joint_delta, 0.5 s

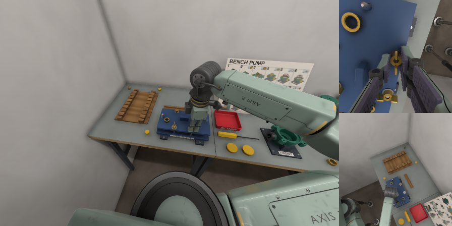R joints 79 109 -72 133 -64 90 136, 545 -42 104, 0 -1 -100, -98 -19 0, 15. Torso joints 590. Base. Camera 234 13 519, 66 11 -74, 16 -99 0

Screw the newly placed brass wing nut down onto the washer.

R508526491500513476647515 B500500500
